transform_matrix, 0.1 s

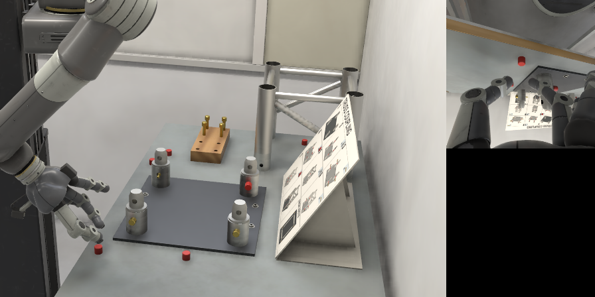R 114 -284 67, 65 2 -76, -1 100 2, 31, tips 0 -28 175, 30 125 157, 0 26 178, -30 125 157. Base. Camera 237 -1446 775, 12 91 -41, 99 -11 4
matrix: -0.756 -0.008 0.654 0.114 0.010 1.000 0.024 -0.284 -0.654 0.025 -0.756 0.067; gripper: 0.031; thumb: 0.000 -0.028 0.175; index: 0.030 0.125 0.157; middle: 0.000 0.026 0.178; ring: -0.030 0.125 0.157
base: 0.000 0.000 0.000

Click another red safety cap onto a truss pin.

matrix: -0.741 -0.008 0.671 0.112 0.004 1.000 0.017 -0.282 -0.672 0.015 -0.741 0.052; thumb: 0.000 -0.029 0.176; ring: -0.030 0.124 0.157
